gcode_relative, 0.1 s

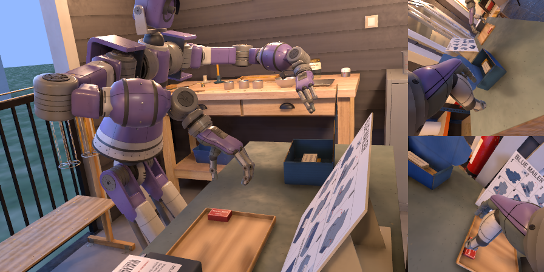R 432 -302 101, 1 0 -100, 100 3 1, 71, tips 15 4 125, 21 90 125, 4 90 125, -12 90 122. L 553 209 151, 38 -13 -92, -4 99 -15, 37, tips 15 -11 124, 15 -83 126, 7 -43 74, -10 -41 66. Base. Camera 763 -1093 468, -43 86 -28, 90 41 -11

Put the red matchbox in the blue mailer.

T1 G91 G1 X-14.3 Y-12.4 Z-1.3 A-0.2 B0.2 C-0.2 S71.2
T2 G91 G1 X0.0 Y0.0 Z0.0 A0.0 B0.0 C0.0 S37.3
